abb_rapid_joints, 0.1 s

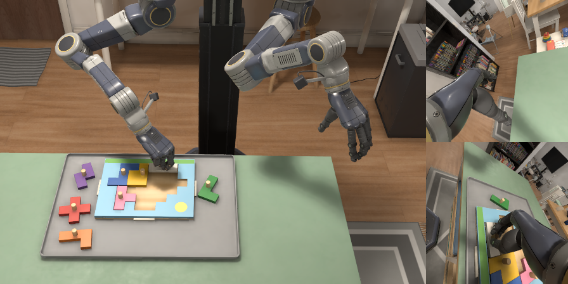R joints 74 64 -102 105 79 -54 -28, 400 -187 842, 0 0 -100, 54 84 0, 6, tips 15 35 124, 24 55 125, 6 56 125, -10 42 56, -22 42 51. L joints -29 83 49 79 -69 -92 -5, 573 271 1119, 0 0 -100, -82 -57 0, 96, tips 15 12 123, 21 -106 124, 4 -106 125, -13 -107 122, -28 -104 102. Torso joints 556. Base. Camera 1437 -70 1990, -70 2 -71, 1 100 3
T_ROB_R: MoveAbsJ [74.1,63.7,-101.9,105.4,78.6,-53.7,-28.3], vmax, fine, tool0;
T_ROB_R: g_MoveTo 5.6;
T_ROB_R: Set_thumb [14.9,34.9,124.4];
T_ROB_R: Set_index [24.2,55.2,125.4];
T_ROB_R: Set_middle [6.1,55.7,125.3];
T_ROB_R: Set_ring [-10.3,42.4,56.0];
T_ROB_R: Set_little [-21.9,41.6,51.0];
T_ROB_L: MoveAbsJ [-29.0,82.8,49.3,78.6,-68.5,-91.8,-4.8], vmax, fine, tool0;
T_ROB_L: g_MoveTo 96.0;
T_ROB_L: Set_thumb [15.1,12.0,123.1];
T_ROB_L: Set_index [21.1,-105.7,124.2];
T_ROB_L: Set_middle [4.0,-106.2,125.3];
T_ROB_L: Set_ring [-12.5,-106.9,121.5];
T_ROB_L: Set_little [-28.1,-104.4,102.2];
Set_torso [556.3];
Set_base [0.0,0.0,0.0];

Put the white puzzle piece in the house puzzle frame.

T_ROB_R: MoveAbsJ [74.7,63.4,-102.5,105.7,78.1,-53.5,-28.5], vmax, fine, tool0;
T_ROB_R: g_MoveTo 0.0;
T_ROB_R: Set_thumb [15.9,44.4,121.6];
T_ROB_R: Set_index [22.5,50.9,124.5];
T_ROB_R: Set_middle [5.7,51.8,123.6];
T_ROB_R: Set_ring [-10.5,42.6,55.8];
T_ROB_R: Set_little [-21.4,41.6,50.9];
Set_base [-0.2,0.0,0.0];
